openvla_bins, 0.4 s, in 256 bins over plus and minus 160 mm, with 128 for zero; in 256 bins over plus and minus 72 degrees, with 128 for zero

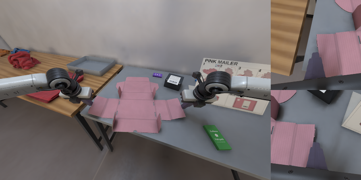R 284 97 531, 4 47 88, 100 5 -7, 0. L -273 82 549, -1 47 88, 100 2 0, 0. Base. Head 0 40. Camera 1237, 0 -77 -64

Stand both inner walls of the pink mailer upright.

128 128 128 128 128 128 0 129 127 128 128 128 127 0 128 128 128 128 128
